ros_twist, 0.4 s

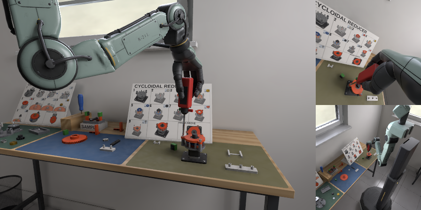R 495 -192 1025, -1 -2 -100, 98 -19 0, 36, tips 16 27 148, 27 80 150, 6 84 150, -16 77 145. Base. Camera -147 -390 1096, 89 43 -17, 43 -90 -1

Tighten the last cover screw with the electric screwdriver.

twist: {linear: {x: 0.000, y: 0.002, z: 0.011}, angular: {x: 0.01, y: -0.01, z: 0.54}}
gripper: {position: 0.021}
thumb: {thumb_x: 0.002, thumb_y: -0.001, thumb_z: 0.001}
index: {index_x: -0.002, index_y: -0.003, index_z: -0.002}
middle: {middle_x: 0.000, middle_y: 0.000, middle_z: 0.000}
ring: {ring_x: 0.000, ring_y: 0.000, ring_z: 0.000}
cmd_vel: {linear: {x: 0.000, y: 0.000}, angular: {z: 0.000}}
